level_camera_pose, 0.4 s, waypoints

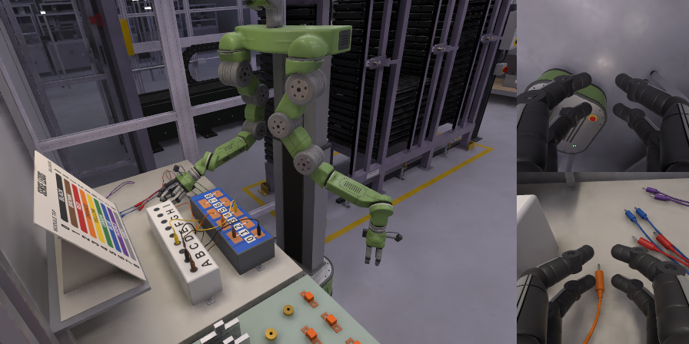R -442 708 1071, -77 42 -49, -54 0 84, 17, tips 18 -16 147, 18 17 147, -18 17 147, -18 -16 147. L 401 917 891, 1 100 -1, -35 0 -94, 24, tips 18 20 146, 18 -20 147, -18 -20 147, -18 20 147. Base. Camera 1586, -3 49 87, 100 6 0
R390677518423542451446500584017t500500500i500500500m500500500r500500500 L600729473501600499465500406024t500500500i500500500m500500500r500500500 B500500500

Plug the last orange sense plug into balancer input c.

R391685517420542458453500588017t500501500 L600729473501600500465500406023
